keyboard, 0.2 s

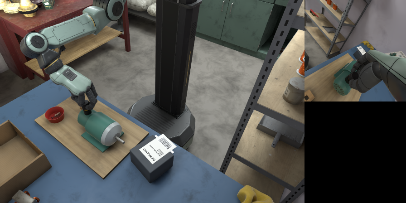R -256 611 620, 0 100 -1, 93 0 -37, 22, tips 19 34 148, 31 75 149, 8 76 149, -13 51 67. Base. Camera 771, 0 70 72, 100 0 0

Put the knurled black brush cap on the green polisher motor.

> d1 s1 e13 x15
